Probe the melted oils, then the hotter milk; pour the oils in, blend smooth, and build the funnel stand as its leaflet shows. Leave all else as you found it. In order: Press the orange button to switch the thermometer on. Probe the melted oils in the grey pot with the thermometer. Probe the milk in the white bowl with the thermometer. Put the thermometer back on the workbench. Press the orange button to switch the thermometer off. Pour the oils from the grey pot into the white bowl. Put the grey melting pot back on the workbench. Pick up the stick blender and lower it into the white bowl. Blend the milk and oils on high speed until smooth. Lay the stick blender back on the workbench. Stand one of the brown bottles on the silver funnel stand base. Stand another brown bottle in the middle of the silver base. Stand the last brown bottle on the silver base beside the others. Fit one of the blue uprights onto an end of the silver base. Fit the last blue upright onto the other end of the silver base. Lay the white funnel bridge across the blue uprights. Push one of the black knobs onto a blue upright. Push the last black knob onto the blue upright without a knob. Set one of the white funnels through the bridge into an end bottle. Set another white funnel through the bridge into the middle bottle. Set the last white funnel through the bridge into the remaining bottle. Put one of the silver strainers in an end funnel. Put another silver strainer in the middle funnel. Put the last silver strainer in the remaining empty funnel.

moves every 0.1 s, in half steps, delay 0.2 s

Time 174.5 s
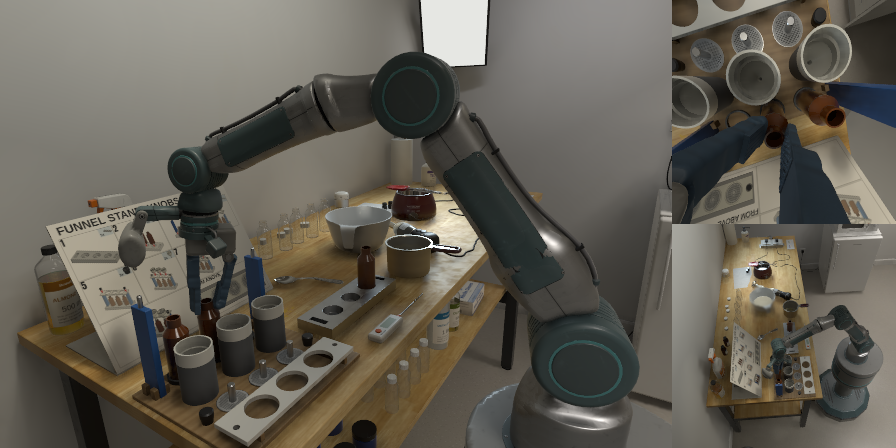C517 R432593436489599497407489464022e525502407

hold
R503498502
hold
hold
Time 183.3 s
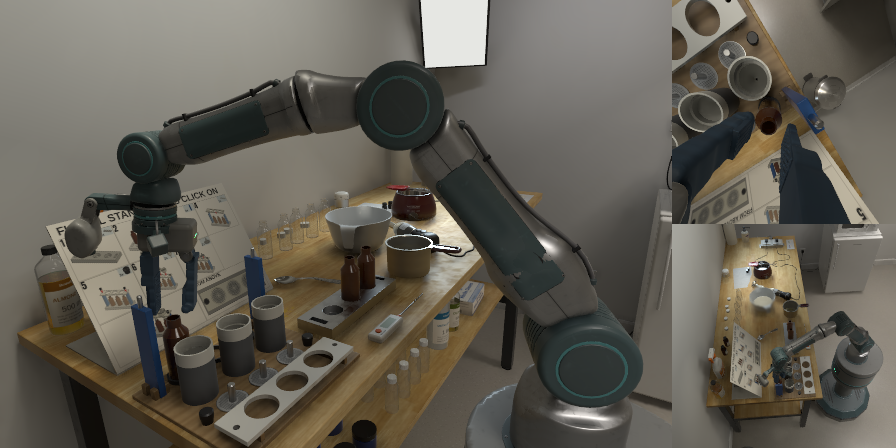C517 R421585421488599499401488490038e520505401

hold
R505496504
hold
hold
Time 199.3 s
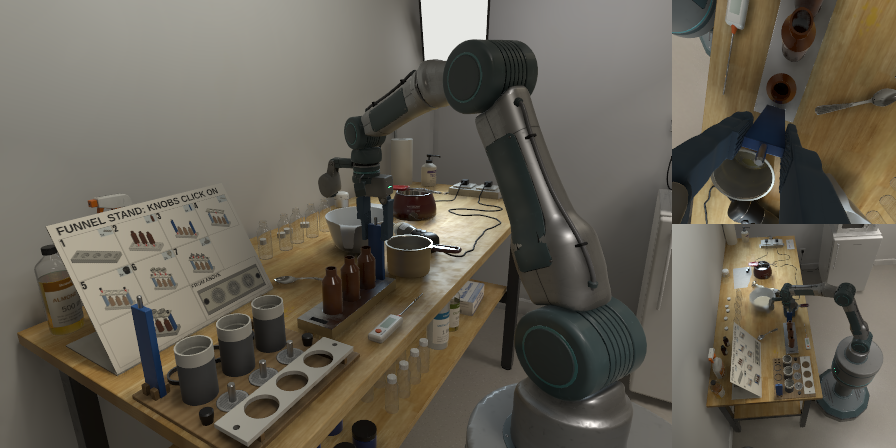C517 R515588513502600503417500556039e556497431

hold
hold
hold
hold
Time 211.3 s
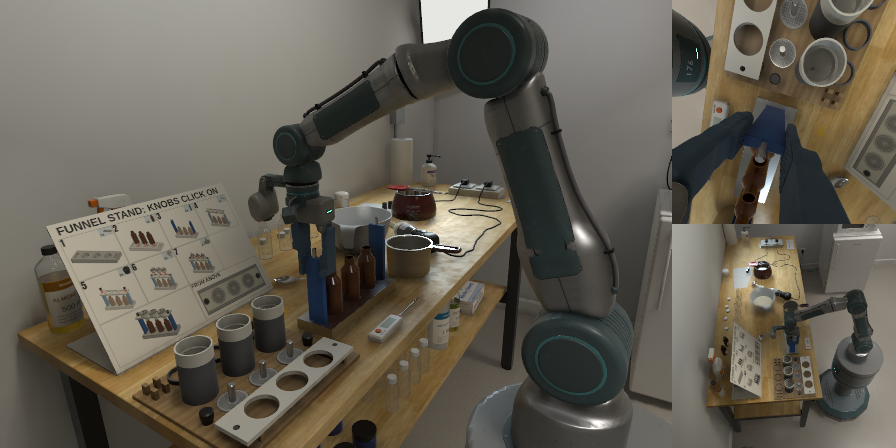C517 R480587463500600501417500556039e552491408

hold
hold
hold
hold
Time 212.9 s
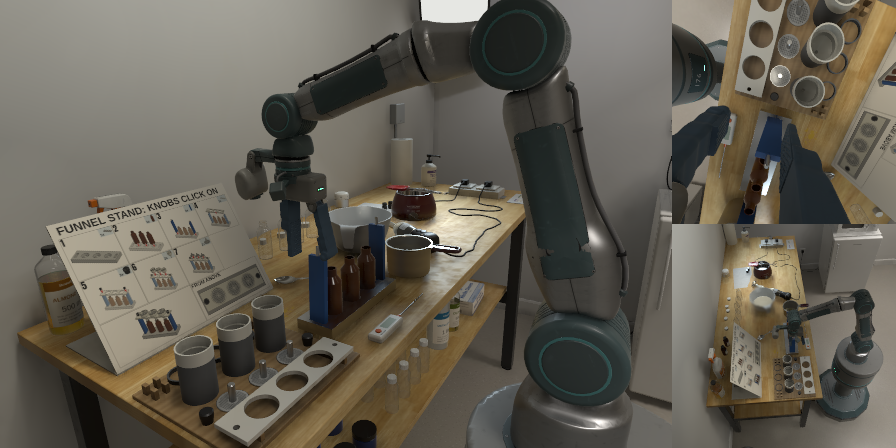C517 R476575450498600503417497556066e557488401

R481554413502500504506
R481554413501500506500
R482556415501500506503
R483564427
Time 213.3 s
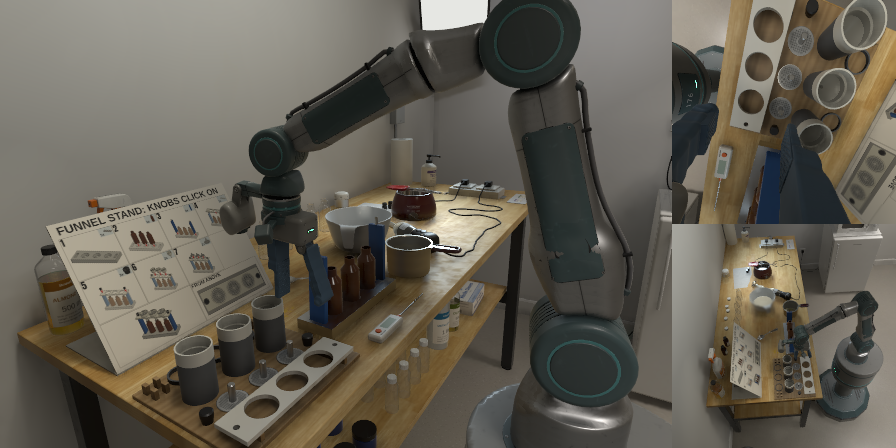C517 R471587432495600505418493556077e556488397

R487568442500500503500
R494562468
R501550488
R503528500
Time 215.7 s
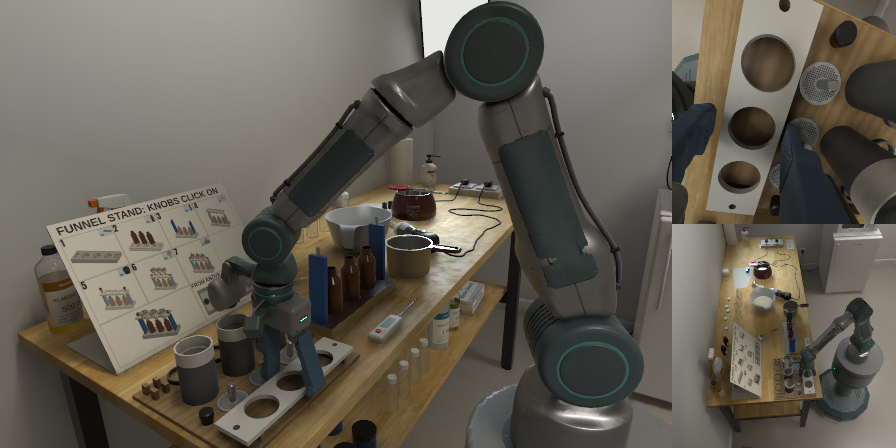C517 R467615415493600506418491556077e545491396

hold
R503498500498500499460
R503498500498500499460
R502498501500500500460
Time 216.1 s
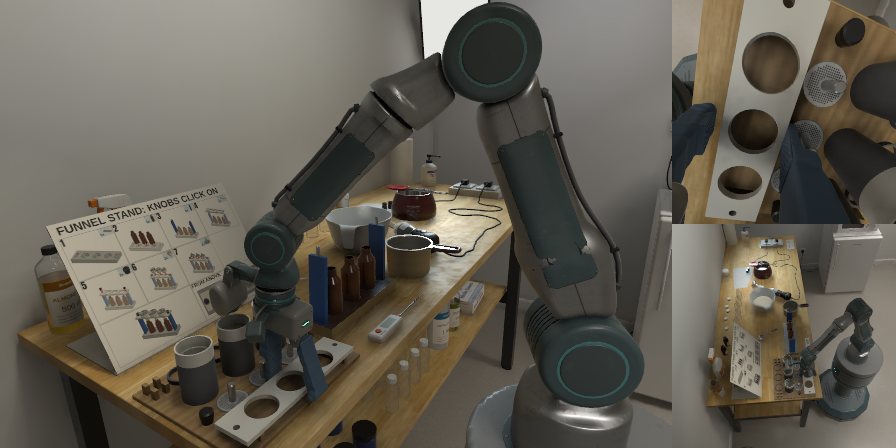C517 R467616415492600506418490556077e544492396

R502498501502500501460
R503498500500500500490
R503498500500500500490
R502498501500500500490
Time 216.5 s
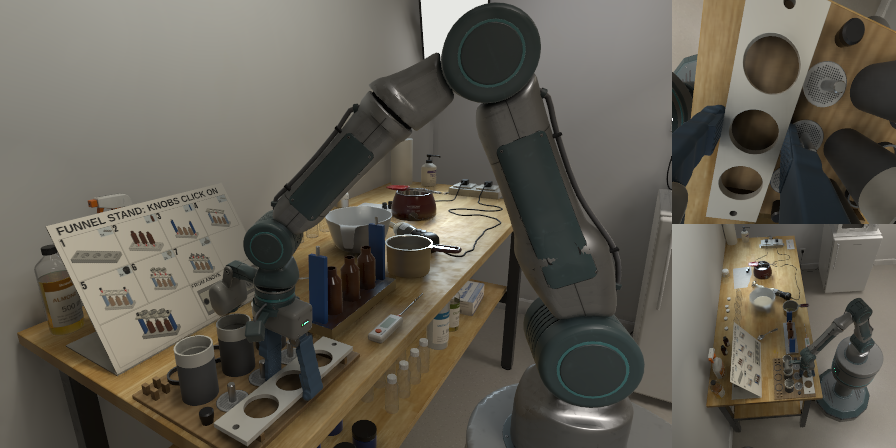C517 R467616415493600505418491556067e544492396

hold
hold
hold
hold
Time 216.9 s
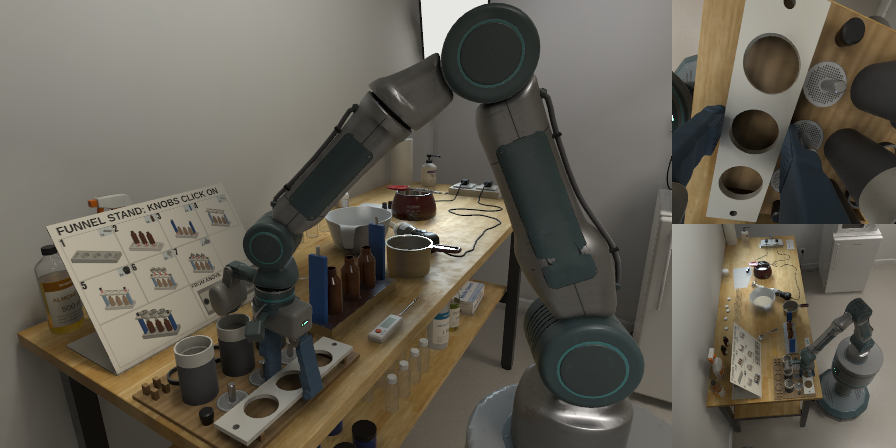C517 R467616415493600505418491556067e544492396

R508474506
R514450518
R533438543
R547444566
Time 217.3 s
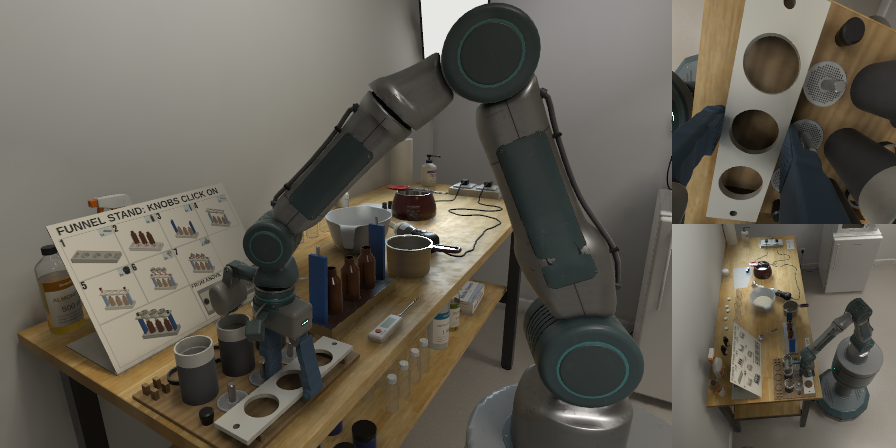C517 R468615415493600505417491556067e545491396

R556448581
R558448582
R559446581
R559446581
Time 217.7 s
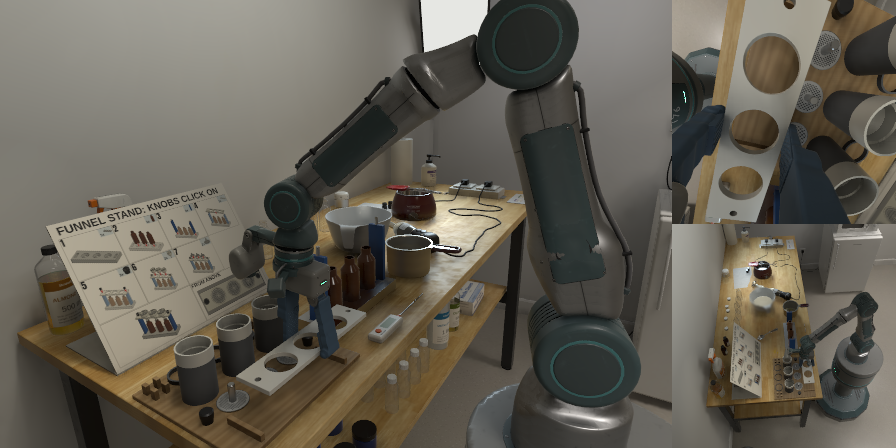C517 R476603428492600504417491556067e556488397

R558446582
R556446581
R556446581
R558446582
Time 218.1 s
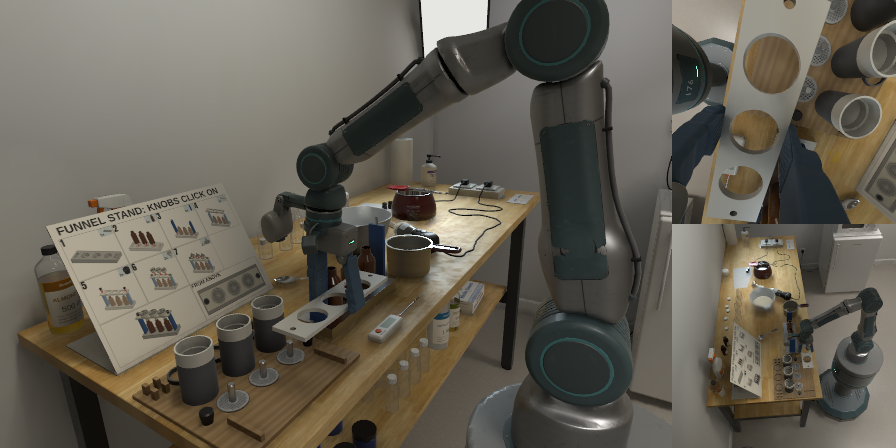C517 R488593444492600504417491556067e566486397

R551446584
R540446589
R514448594
R489450597
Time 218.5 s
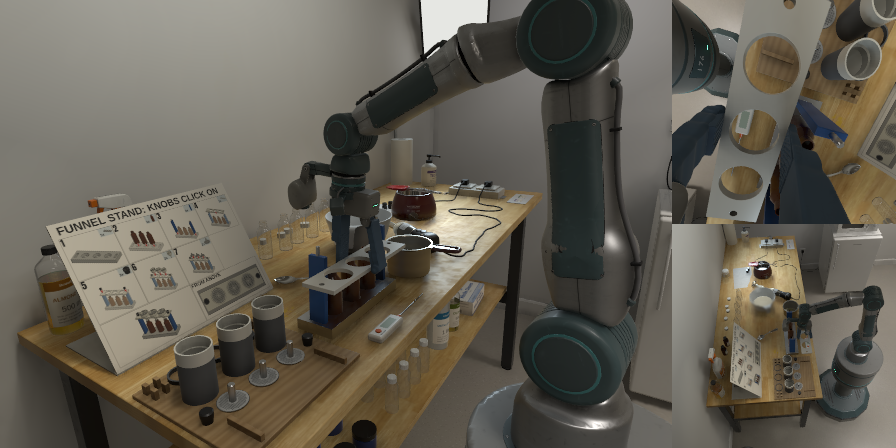C517 R500581462492600504417491556067e570486397

R468458594
R462466586
R471490558
R485514529
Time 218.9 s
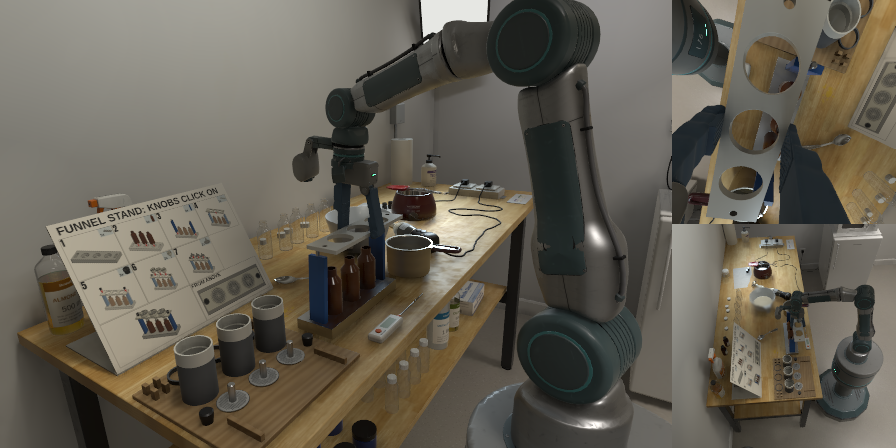C517 R499572482493600504417492556067e563488407

R494518508
R497508500
hold
hold
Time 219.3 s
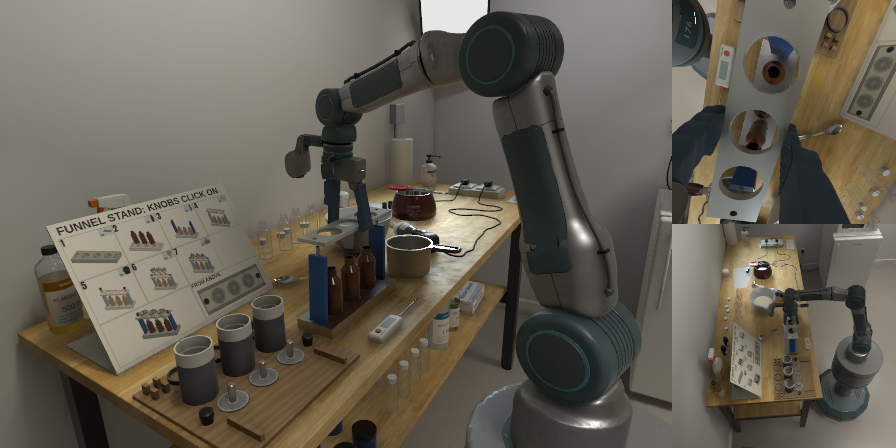C517 R495573490493600505418491556067e558491414

hold
R502498497
hold
R504496501504500498500
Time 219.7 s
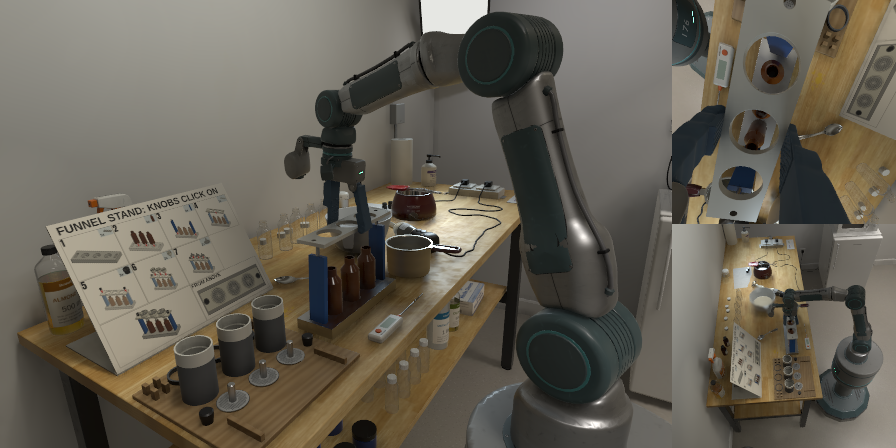C517 R495573490493600505418491556067e558491414

R506492505505500496500
R509492504506500495500
R509494504505500496500
R506494502504500498500
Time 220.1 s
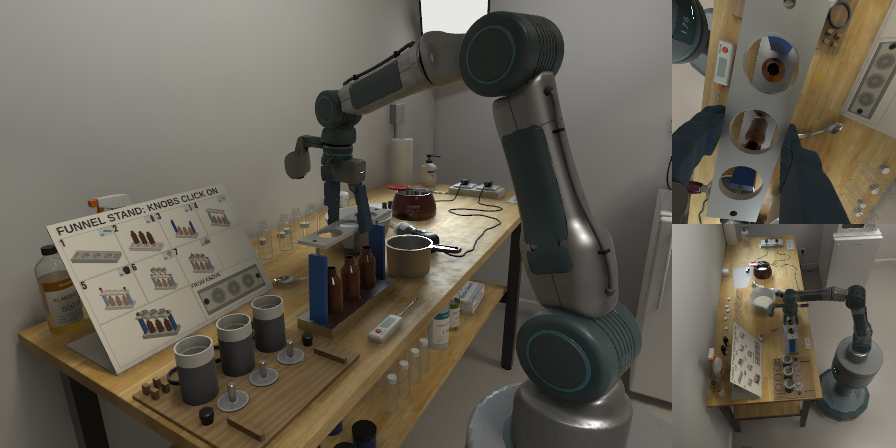C517 R495573491494600507417491556067e558491414

hold
R501496498503500500500
hold
hold
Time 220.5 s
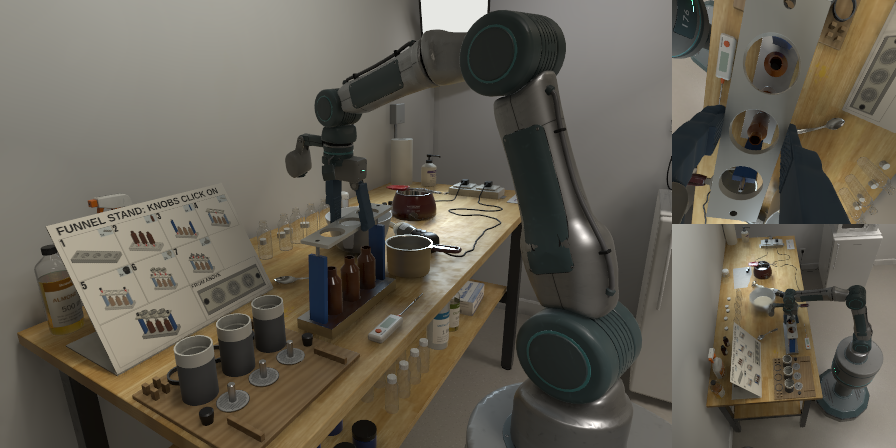C517 R496572492496599510417491555067e558491413

hold
hold
hold
R501496496
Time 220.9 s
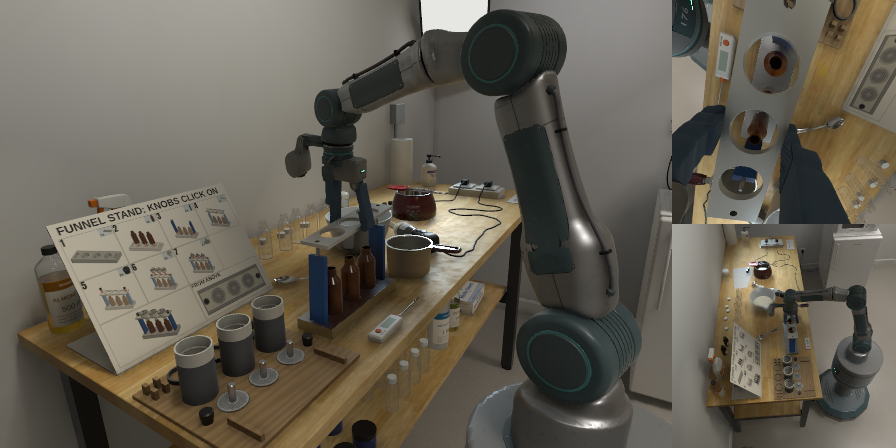C517 R496572492496599511417491555067e558490413

hold
hold
hold
hold
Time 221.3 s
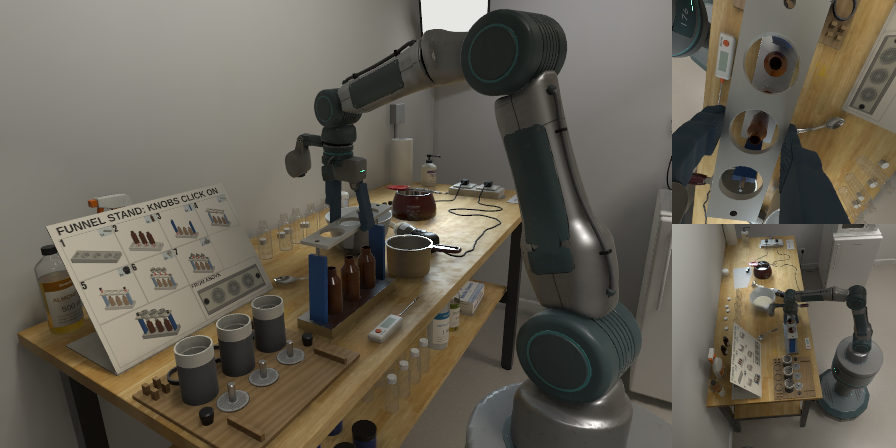C517 R496572492496599511417491555067e558490413

hold
hold
hold
hold
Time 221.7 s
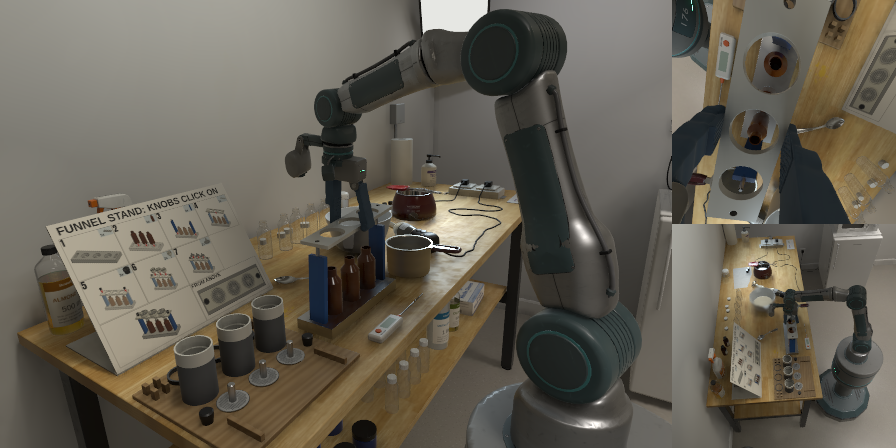C517 R496572492496599511417491555067e558490413

R503500500
R502502501
R502506501
R501506498500502500500
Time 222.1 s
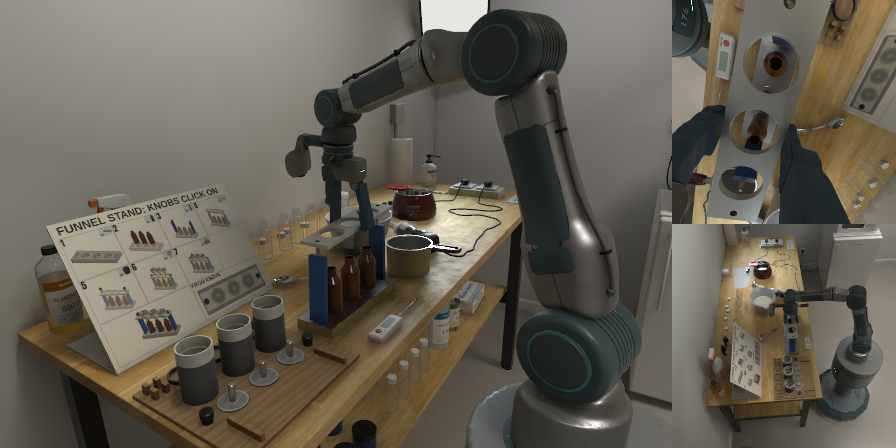C517 R496572492496599511417491555067e558490413

R501506496
R501506496
hold
R501500498
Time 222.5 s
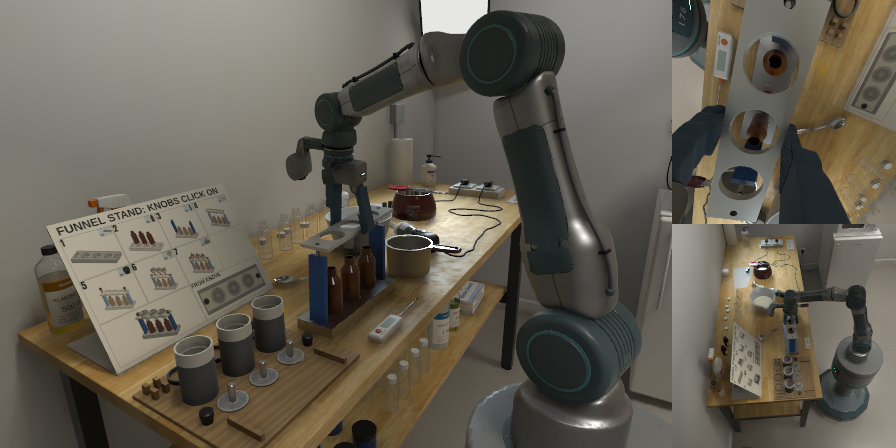C517 R496574492496599510418491556067e558491414

hold
hold
R498498493
R496498489
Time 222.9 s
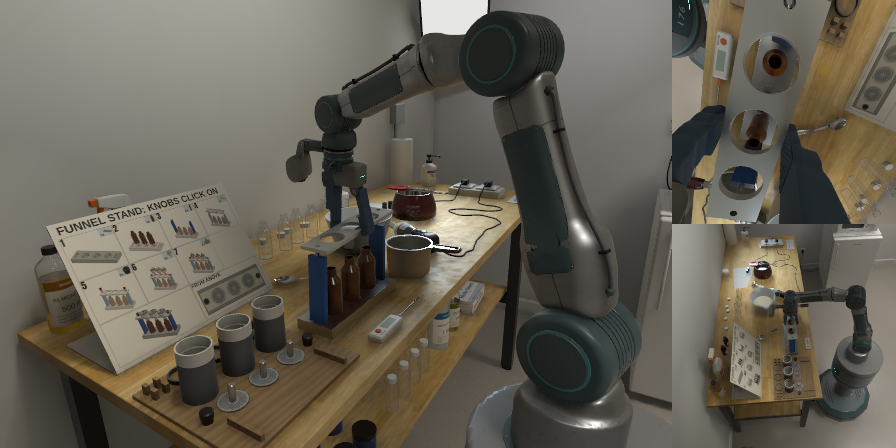C517 R496575492496599510418491556067e558491414

R495498486
R496498489497500500500
R498498493
R499498494
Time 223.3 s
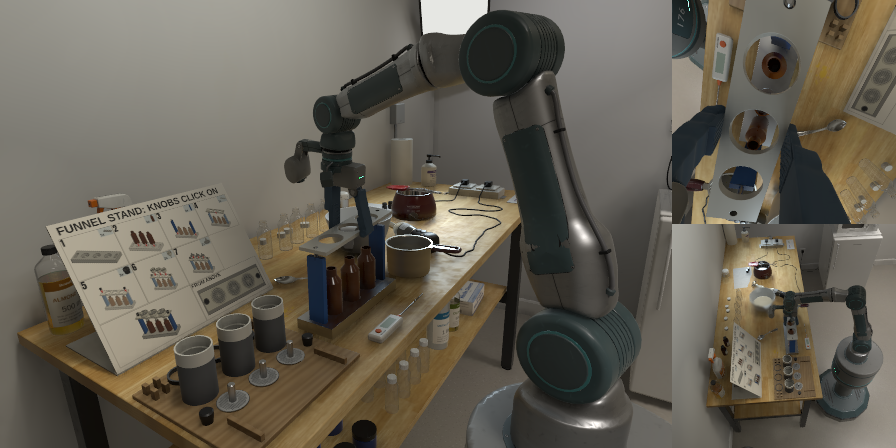C517 R495575491496599511418491556067e558490413

hold
R501496496
hold
hold
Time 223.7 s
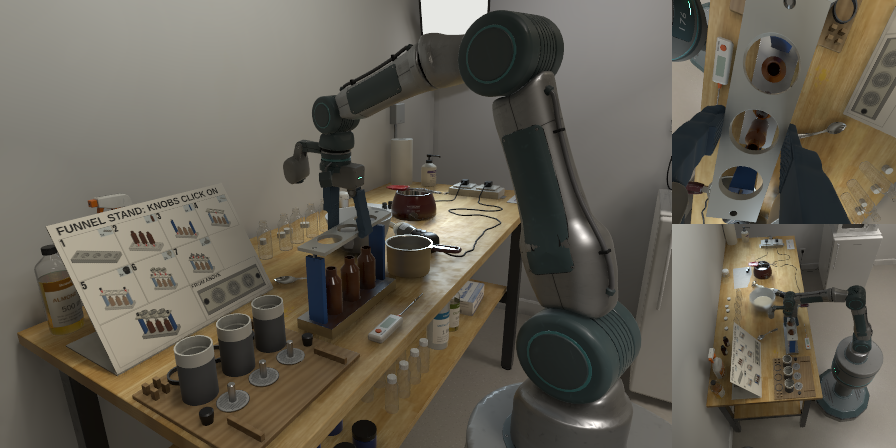C517 R495575490496599509418491556067e558491413

hold
hold
hold
hold
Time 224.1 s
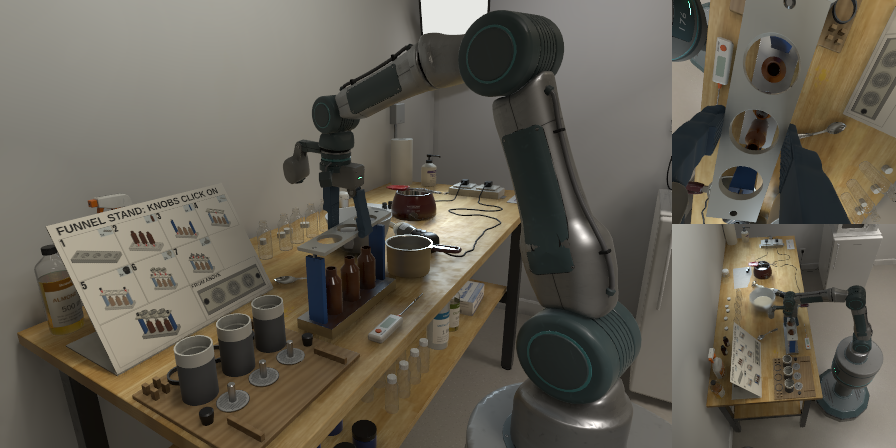C517 R495575490496599509418491556067e558491413

hold
R501500498499498502500
hold
R501502498498500503500
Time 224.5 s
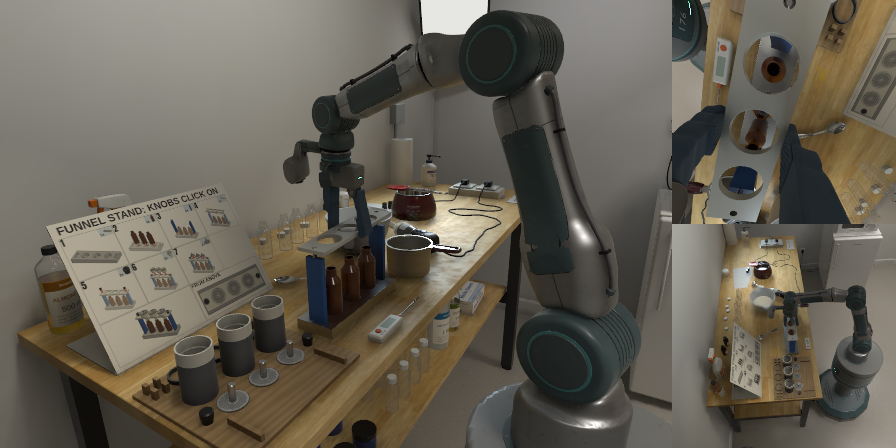C517 R495575490496599509418491556067e558491413

R501502498496500502500
R501502498496500502500
R501500498
hold
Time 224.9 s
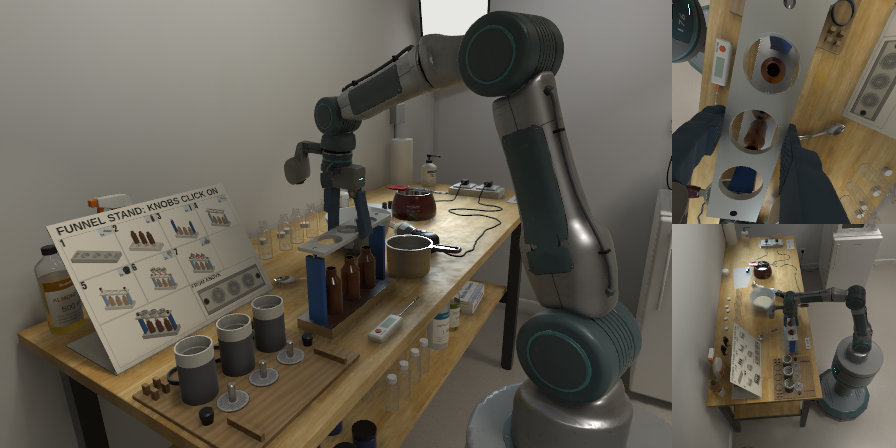C517 R495576490494600507417491556067e558491414

hold
hold
R502504497
R502512497
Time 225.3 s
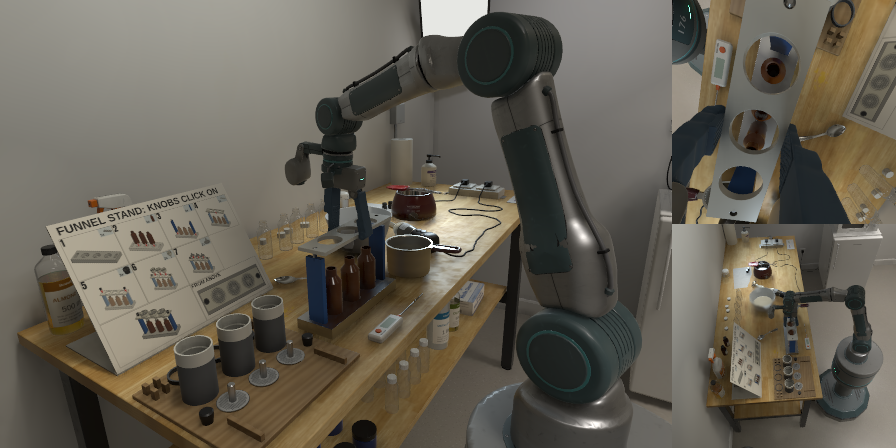C517 R495577490493600506417491556067e558491414

R501514498499500502500
R500512497
R500508497
hold
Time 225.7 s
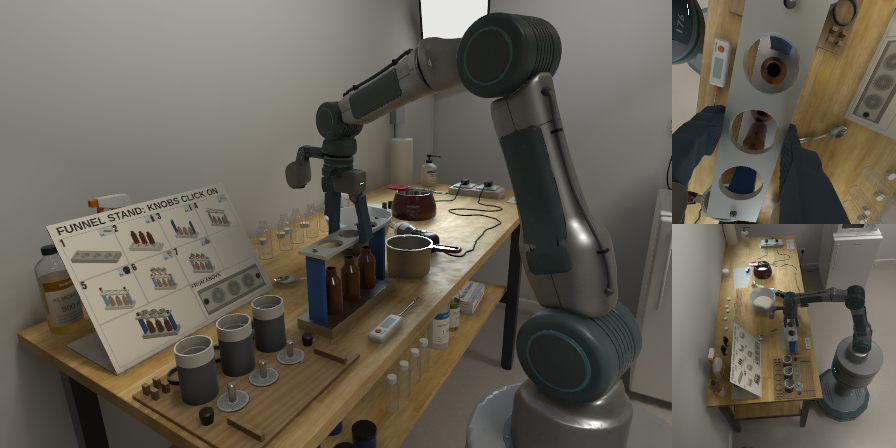C517 R495579490493600506418491556067e557491415

R501502498
hold
hold
hold
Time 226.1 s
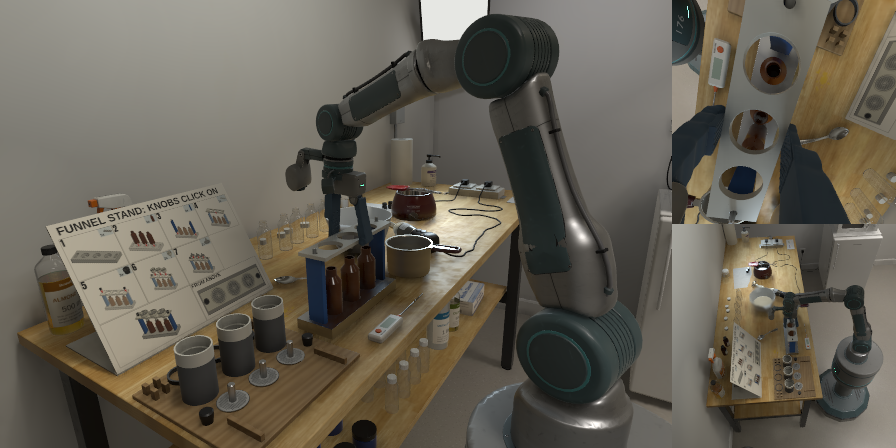C517 R495580490493600505418491556067e557491415

R498502499502500501512
hold
R498500499
R498500499
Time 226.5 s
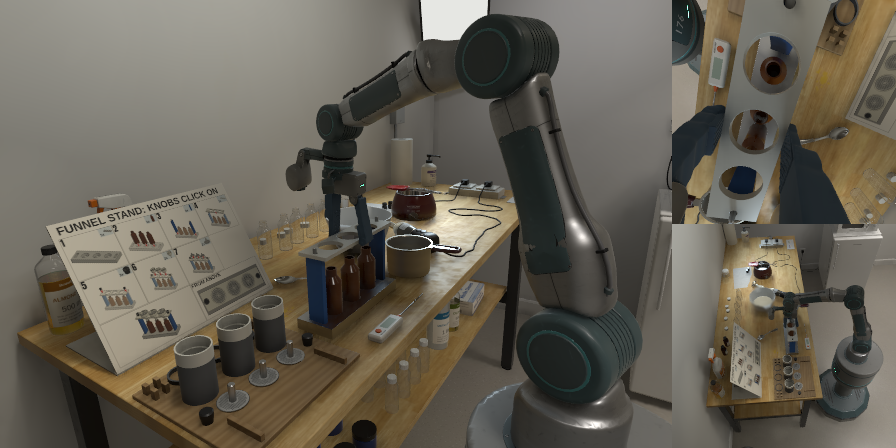C517 R495580490493600505418491556067e557491416

hold
hold
hold
hold
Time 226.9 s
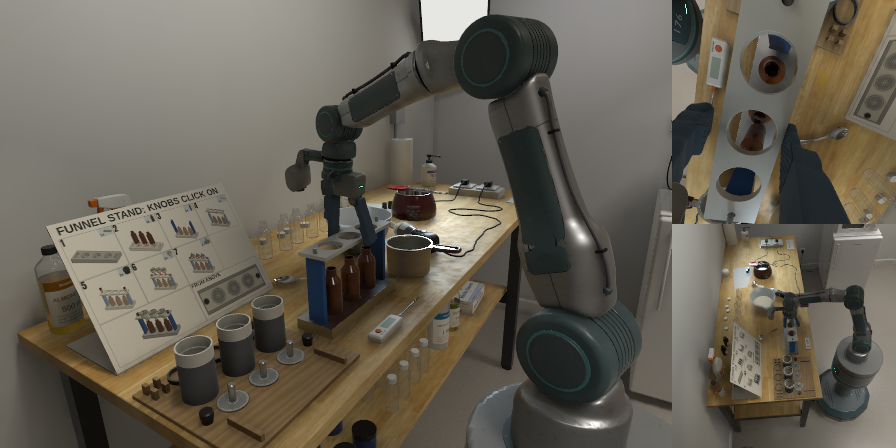C517 R495580491493600506418491556079e557491415

R498474499
R496452495500498500492
R489444472503494500500
R478454443506488499481
